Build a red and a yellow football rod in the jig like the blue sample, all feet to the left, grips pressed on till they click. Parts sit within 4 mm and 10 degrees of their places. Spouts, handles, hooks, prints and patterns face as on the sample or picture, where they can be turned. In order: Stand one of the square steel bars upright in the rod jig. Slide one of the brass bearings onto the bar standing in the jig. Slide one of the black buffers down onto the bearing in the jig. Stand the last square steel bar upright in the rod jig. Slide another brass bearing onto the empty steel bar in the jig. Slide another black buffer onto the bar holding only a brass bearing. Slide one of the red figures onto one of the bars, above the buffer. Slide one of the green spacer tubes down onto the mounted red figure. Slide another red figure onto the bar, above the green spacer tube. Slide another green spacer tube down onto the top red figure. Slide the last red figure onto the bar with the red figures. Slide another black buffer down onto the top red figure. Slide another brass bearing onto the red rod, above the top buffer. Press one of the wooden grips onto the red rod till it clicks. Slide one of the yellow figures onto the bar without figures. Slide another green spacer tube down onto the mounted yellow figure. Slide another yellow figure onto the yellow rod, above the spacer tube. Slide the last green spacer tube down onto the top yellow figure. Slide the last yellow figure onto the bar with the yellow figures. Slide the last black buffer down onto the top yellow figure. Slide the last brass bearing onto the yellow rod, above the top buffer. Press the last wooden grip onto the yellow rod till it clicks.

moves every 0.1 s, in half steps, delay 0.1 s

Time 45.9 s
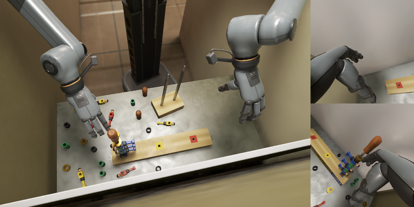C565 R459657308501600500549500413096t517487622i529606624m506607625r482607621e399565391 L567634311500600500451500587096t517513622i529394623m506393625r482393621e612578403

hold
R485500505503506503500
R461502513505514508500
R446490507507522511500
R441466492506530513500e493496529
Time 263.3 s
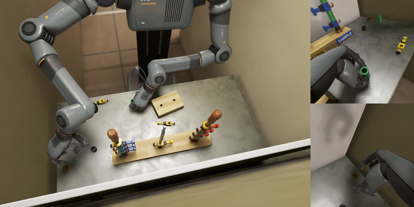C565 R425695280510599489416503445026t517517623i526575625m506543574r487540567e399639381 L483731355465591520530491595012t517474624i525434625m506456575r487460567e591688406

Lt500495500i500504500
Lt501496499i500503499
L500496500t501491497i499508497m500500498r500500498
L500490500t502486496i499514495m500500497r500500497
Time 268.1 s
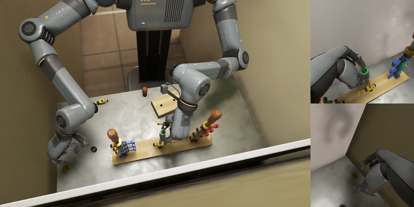C565 R425695280510599489416503445026t517517623i526575625m506543574r487540567e399639381 L517672297460592503488491599007t516469623i525438625m506455563r487458557e594664376

L499600502e505530532
L499600502e504528529
L500596500e500526528
L500572500
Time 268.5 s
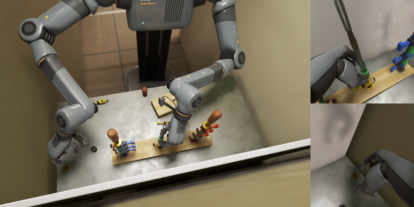C565 R425695280510599489416503445026t517517623i526575625m506543574r487540567e399639381 L517694297460592503488491599007t516469623i525438625m506455563r487458557e595671383

L502540501
L500516500
L500504500
hold
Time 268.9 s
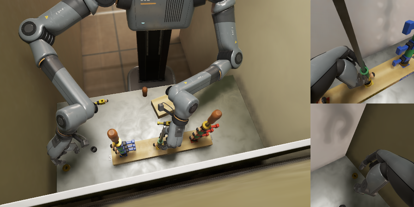C565 R425695280510599489416503445026t517517623i526575625m506543574r487540567e399639381 L516704297460592503488491599007t516469623i525438625m506455563r487458557e595674386

hold
hold
R500500500500490500500 L500500500t504489497i499511496r500499500
R501502498500478500500 L500502500t501496499i499504499
R502504494500468500500 Lt500501500i500499500r500501500
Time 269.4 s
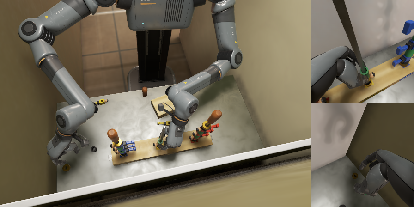C565 R425695280511599489418503443026t517517623i526575625m506543574r487540567e399639381 L516704297460592503488491599007t516469623i525438625m506455563r487458557e595674386

R504504491499464497500 Lt500501500i500499500r500501500
R504504489499462497500 L502498501t500502500i500498500
R505506487499462497500 L504496501t500502500i500498500
R508506486499462497500 L511490500t500506500i500495500m500501502r500500502
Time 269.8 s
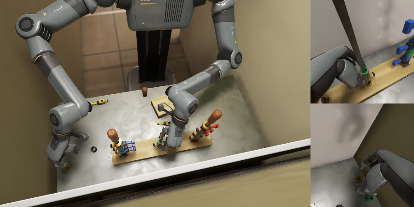C565 R426696278514599492435503424026t517517623i526575625m506543574r487540567e397637384 L516705297460592503488492599010t516472623i525436625m506455563r487458557e595674386

R509504488499462497500 L521484501500498500500t500511500i501489500m500501506r500501505
R510506491498462499500 L529488513501488503500t501512500i501489500m500500507r500502506
R512506492500464500500e499488497 L533496532500476504500m500500506r500501506
R515508495501464498500 L535508554500468504500m500500506r500500505
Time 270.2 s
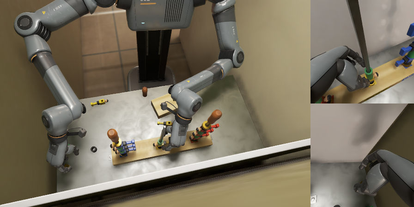C565 R428697276516599496460503409026t517517623i526575625m506543574r487540567e396636385 L520702298459591502485491598023t516481624i526426625m506456568r487459561e597675388

R516506497499462497500 L536518569500466504500m500501505
R518510503499462497500 L535524577500466504500i500499500r500500502e520532576
R519510505500462500500 L536528580499464504500r500500501e519528580
R524512511500462500500 L539530577499464504500
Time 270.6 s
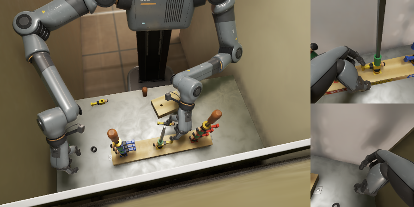C565 R432699275518598501487503401026t517517623i526575625m506543574r487540567e396635384 L528705311457590491461490592029t517485623i526423625m506457574r487460566e601682402

R528514517501462498500 L543530574499464504500
R532514523501462498500 L547528567499464504500
R534516528501462498500 L550526560499464504500
R534516534501462498500 L556520545499464504500e507504565
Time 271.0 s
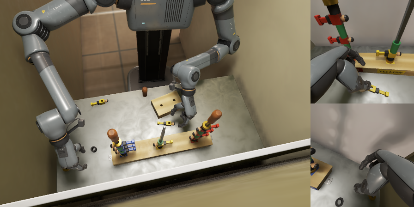C565 R437702279518598506515503401026t517517623i526575625m506543574r487540567e396634383 L537711326458588478438490578029t517485623i526422625m506457575r487460566e604687420

R534516539500462500500 L561514532499464504500e508500552
R534518541502464501500 L563506515499464504500e504500540
R534518545503462499500 L564496501496464505500e499500530
R532516546503462499500 L566484484493466506500e496502516
